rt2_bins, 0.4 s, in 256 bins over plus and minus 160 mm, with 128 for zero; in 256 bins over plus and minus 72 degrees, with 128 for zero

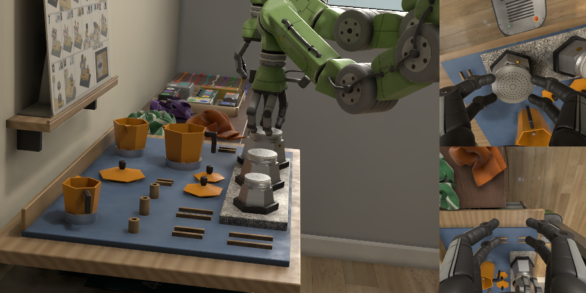R 418 -432 1020, 0 1 -100, -100 -1 0, 45, tips 19 -30 147, 18 31 146, -18 30 147, -18 -30 146. L 373 -147 942, 0 0 -100, 26 96 0, 55, tips 18 36 136, 18 -35 135, -18 -35 135, -18 35 135. Base. Camera 343 1446 1329, 8 -96 -26, -99 -10 8

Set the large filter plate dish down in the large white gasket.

0 128 128 128 128 128 128 164 128 128 128 128 128 128 128 128 128 128 128 128 128 128 130 128 128 128 144 128 129 130 128 126 130 128 126 130 128 130 131 128 128 128
